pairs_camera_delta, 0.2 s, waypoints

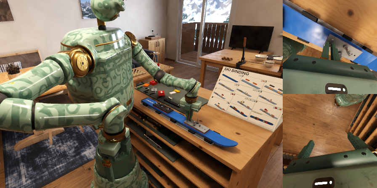R -76 244 597, 5 90 43, 36 -42 83, 110. L 283 145 1021, 3 89 45, 80 24 -54, 8. Base. Camera 653, -4 -90 -44

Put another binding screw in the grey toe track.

R: position x=+0 y=+0 z=+0 rotation rx=+0.4 ry=+0.1 rz=+0.7 | L: position x=+0 y=+4 z=+2 rotation rx=-0.5 ry=+0.0 rz=-0.1 grip=-8 | base forward=+0 left=+0 turn_left=-0.1
